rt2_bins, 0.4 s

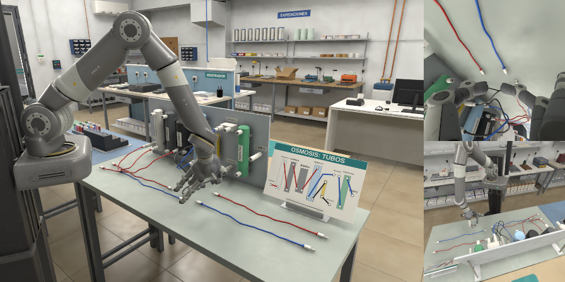R 587 -11 130, 21 45 -87, -97 -1 -24, 23, tips 0 -24 158, 30 125 157, 0 22 160, -30 124 157. Base. Camera 224 -1013 670, 34 89 -31, 93 -36 -1

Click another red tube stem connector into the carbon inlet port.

0 167 177 107 110 170 173 217 128 128 128 128 128 128 128 128 128 128 128 128 128 128 128
